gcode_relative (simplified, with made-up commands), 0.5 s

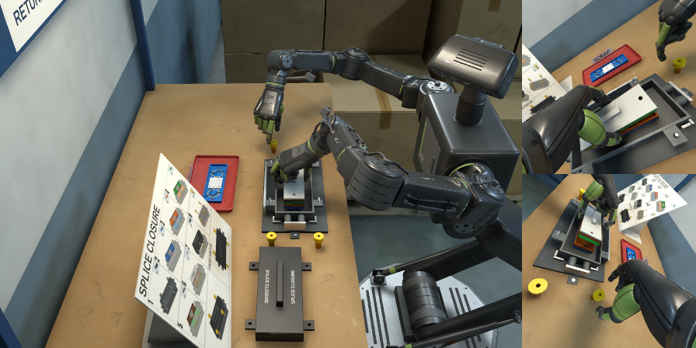R 521 -204 71, 0 0 -100, 33 94 0, 38, tips 15 11 124, 15 83 125, 7 44 74, -10 40 66, -21 39 60. L 463 0 64, 0 -16 -99, -100 0 0, 53, tips 15 -12 125, 24 -80 126, 6 -80 125, -10 -40 66, -21 -39 59. Base. Camera 491 1135 996, 4 -78 -63, -100 -3 -2

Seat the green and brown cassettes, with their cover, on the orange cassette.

T1 G91 G1 X0.0 Y0.0 Z0.0 A0.0 B0.0 C0.0 S37.9
T2 G91 G1 X0.3 Y0.0 Z-0.4 A0.4 B-0.3 C0.0 S36.0
T2 M100 (thumb) 1.2 -22.4 -5.3
T2 M100 (index) -1.1 13.4 -2.0
T2 M100 (middle) -0.3 14.6 -3.4
T2 M100 (ring) 0.1 0.1 -5.8
T2 M100 (little) 1.4 -1.0 -4.3
